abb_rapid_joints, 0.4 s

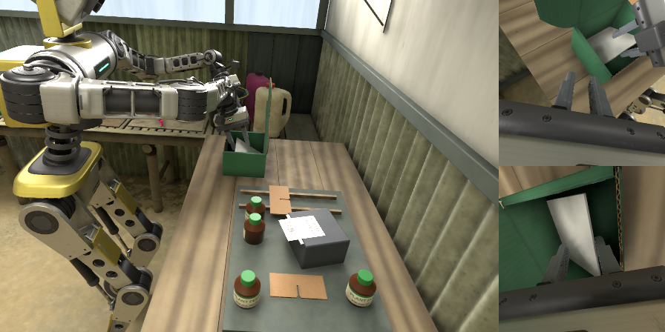R joints 83 -12 -99 66 67 -79 -1, 479 125 80, 33 -4 -94, -94 11 -33, 40. L joints 20 63 -13 108 -92 68 -30, 468 284 152, 42 -53 -74, -78 -62 0, 22. Torso joints 410. Base. Camera 403 -837 581, 10 85 -52, 100 -8 5
T_ROB_R: MoveAbsJ [83.2,-12.2,-99.1,65.6,67.2,-79.4,-1.5], vmax, fine, tool0;
T_ROB_R: g_MoveTo 40.1;
T_ROB_L: MoveAbsJ [19.7,62.5,-13.0,107.8,-92.1,68.3,-30.3], vmax, fine, tool0;
T_ROB_L: g_MoveTo 21.9;
Set_torso [409.6];
Set_base [0.0,0.0,0.0];

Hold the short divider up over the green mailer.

T_ROB_R: MoveAbsJ [79.6,-13.8,-94.8,55.6,75.4,-80.9,-12.1], vmax, fine, tool0;
